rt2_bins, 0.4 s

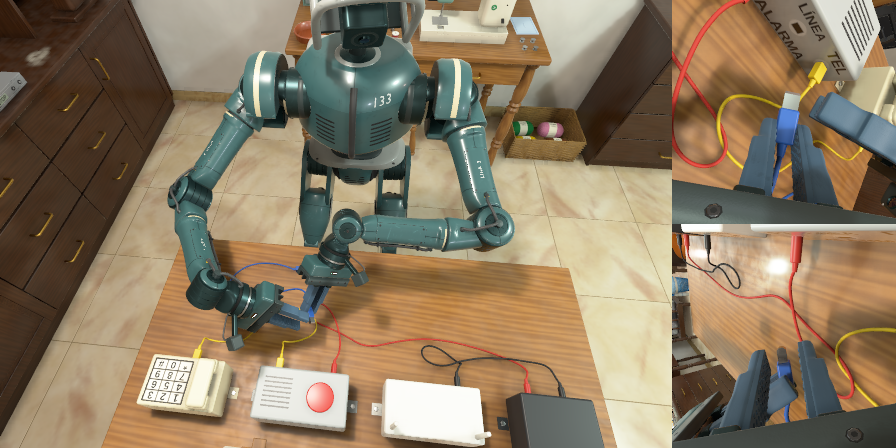R 533 -81 114, 0 78 -63, 32 -60 -74, 24. L 496 -65 100, 62 -35 -71, 31 -72 62, 14. Base. Camera 790 42 888, -55 -8 -83, -10 99 -2

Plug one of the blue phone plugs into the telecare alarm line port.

0 87 87 122 80 106 210 200 147 130 117 179 152 97 255 128 128 128
